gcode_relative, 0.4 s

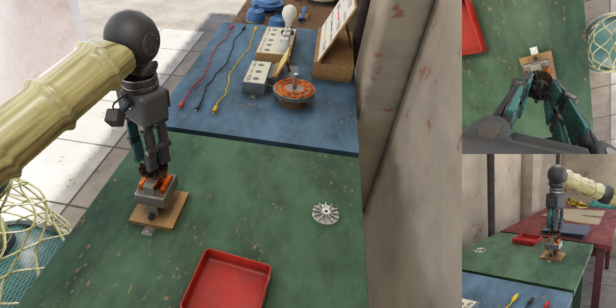R 684 45 937, 0 -1 -100, -92 39 -1, 31. Camera 1027 -427 1389, -27 73 -63, 94 35 0

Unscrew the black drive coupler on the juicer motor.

G91 G1 X0.0 Y-0.1 Z0.0 A0.1 B-0.4 C-9.6 S57.8
